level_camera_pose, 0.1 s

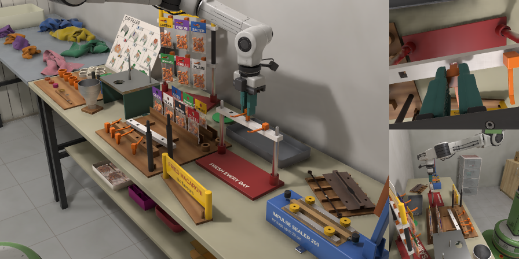R 156 658 1405, 0 100 0, 61 0 -79, 16. Base. Camera 882, -1 46 89, 100 2 0
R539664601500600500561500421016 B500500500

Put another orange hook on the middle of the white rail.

R539668601501600500561500421000
